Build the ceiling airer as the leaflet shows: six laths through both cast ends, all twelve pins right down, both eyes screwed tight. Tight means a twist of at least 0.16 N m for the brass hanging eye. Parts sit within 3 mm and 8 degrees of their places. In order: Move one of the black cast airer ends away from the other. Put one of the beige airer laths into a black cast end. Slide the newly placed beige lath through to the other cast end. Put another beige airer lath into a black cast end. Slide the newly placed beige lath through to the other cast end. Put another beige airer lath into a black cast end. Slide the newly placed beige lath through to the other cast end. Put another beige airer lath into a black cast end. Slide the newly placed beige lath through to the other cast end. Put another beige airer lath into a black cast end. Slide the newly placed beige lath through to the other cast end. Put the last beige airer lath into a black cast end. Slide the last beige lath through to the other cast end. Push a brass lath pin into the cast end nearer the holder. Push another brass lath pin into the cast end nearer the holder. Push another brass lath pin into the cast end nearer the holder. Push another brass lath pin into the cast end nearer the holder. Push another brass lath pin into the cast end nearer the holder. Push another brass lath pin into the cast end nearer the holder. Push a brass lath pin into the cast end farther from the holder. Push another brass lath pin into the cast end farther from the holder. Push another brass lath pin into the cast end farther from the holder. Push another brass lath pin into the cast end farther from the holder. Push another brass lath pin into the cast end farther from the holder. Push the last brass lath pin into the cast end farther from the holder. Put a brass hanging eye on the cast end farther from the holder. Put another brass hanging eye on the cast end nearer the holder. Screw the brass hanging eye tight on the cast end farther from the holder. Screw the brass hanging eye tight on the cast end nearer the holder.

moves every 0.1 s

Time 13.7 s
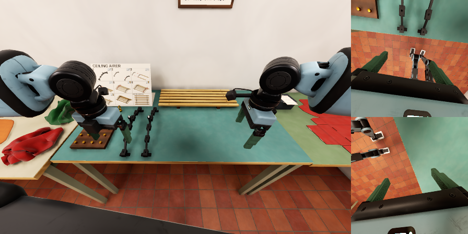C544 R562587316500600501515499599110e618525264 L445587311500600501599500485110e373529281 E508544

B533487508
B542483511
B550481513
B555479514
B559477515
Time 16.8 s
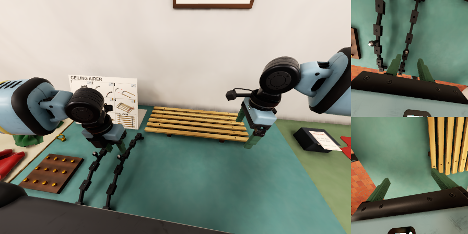C544 R561587316500600500515500599110e618525265 L443603308500600500599500486043e371536281 E508544

L500502501
L497511501
L494520501500501500500e497505498
L494526501
L495528501501501500500
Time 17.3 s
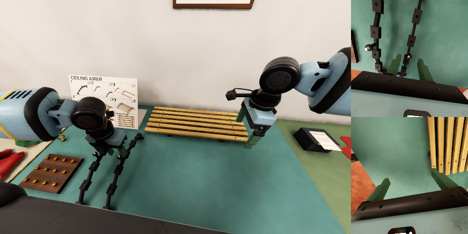C544 R561587316500600500515500599110e618525265 L441612309500600500599500485043e371538281 E508544

L497526500
L499521500
L500512500
hold
hold
hold
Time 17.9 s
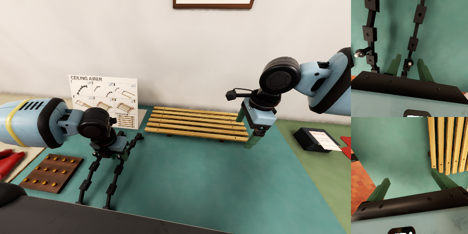C544 R561587316500600500515500599110e618525265 L441620309500600501599500484043e371542282 E508544

L500500500500500500460
L500500500500500500460
L500500500500500500462
hold
hold
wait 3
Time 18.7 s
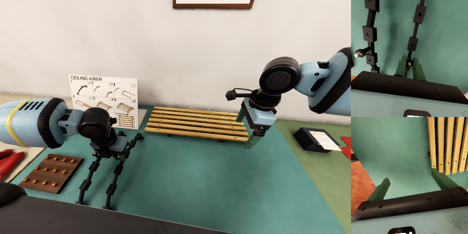C544 R561587316500600500515500599110e618525265 L441620309500600501599500484017e371542282 E508544

R498507508500500500460 L505491500
R497515517500500500460 L512484499
R495523525500500500460 L528486498500501500500e518489519
R495529531500500500460 L541492494e532490530
R494533535500500500460 L550495494e541493535
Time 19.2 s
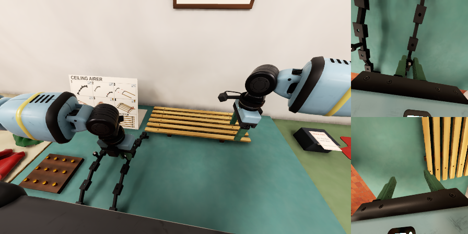C544 R560596326500600500515500599067e612530272 L452615308500600500599500484017e379539290 E508544

R494533536501500500464 L551498493e544497533
R493533536 L551499493e547498530
R492533537 L551498492e550499527
R493534537 L551498493e550500523
R493534536 L551498493e551501519
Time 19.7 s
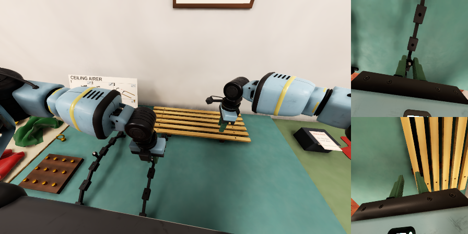C544 R556614345500600499515501599031e597542283 L479615303500600501599500484017e405538305 E508544

R493531535501499501500 L552498493e552501515
R494529531 L550499493500500500500e551501511
R496525522501500500500 L551498493e552503508
R497520513 L551498493e551505505
R499511506 L549498493e547505502
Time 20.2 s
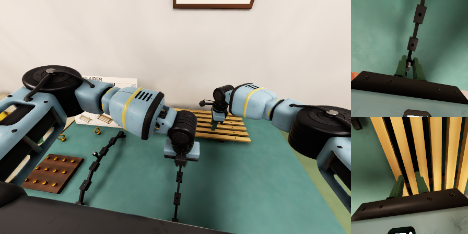C544 R554629359500600499514501599031e580554290 L507616299500600500599500485017e433540311 E508544

L544500494e542504499
L532504496e532505497
L520508497e522506497
L508506499e509504499
Le502501500
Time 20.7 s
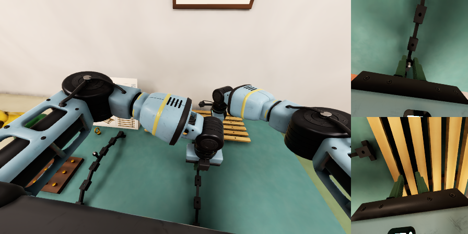C544 R554630359500600500514500599031e579555290 L522619297500600501599500484017e449543310 E508544

hold
hold
R499510499500499500500 L500499500499500500500
R499518498 L501499500
R499521499 L501500500
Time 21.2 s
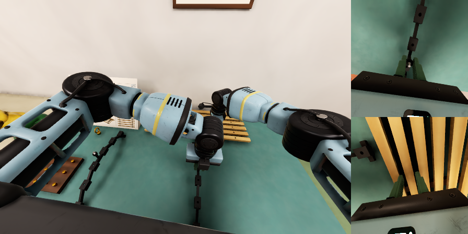C544 R554634359500600500513500599031e579557290 L522619297500600500599500484017e449543310 E508544

R500517500 L500500500
R500510500
hold
R500500500
hold
L500498499500499500500
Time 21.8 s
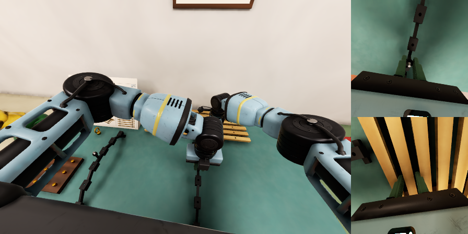C544 R554639359500600500513500599031e577560290 L522620297500600500599500484017e449544310 E508544

hold
L501497499
L501498500
hold
L500499500
